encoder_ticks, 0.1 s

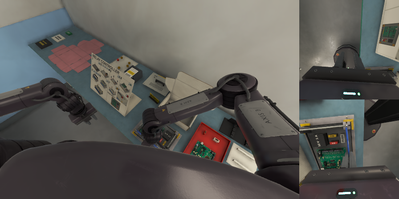R joints 77 2 -118 110 -67 -21 136, 240 23 82, 0 0 -100, -87 49 0, 1. L joints 100 95 -125 125 -69 -15 -9, 289 381 147, 0 0 -100, 80 -60 0, 30. Torso joints 845. Base. Head 10 58. Camera 122 15 742, 52 9 -85, 17 -99 0
2929,2068,706,3299,1285,1806,3598,1,3185,3133,623,3470,1262,1878,1940,30,845,0,0,2048,2161,2707

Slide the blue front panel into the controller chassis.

2912,2061,684,3272,1311,1794,3578,0,3185,3133,623,3470,1262,1878,1940,30,845,0,0,2048,2160,2707
